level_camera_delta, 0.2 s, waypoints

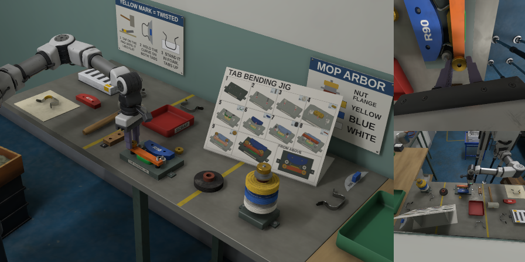R -201 951 1499, 0 100 -1, -51 0 -86, 29. Base. Camera 1816, 1 52 86, 100 -2 0

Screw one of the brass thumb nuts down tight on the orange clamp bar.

R500500499500554499492 B500500500
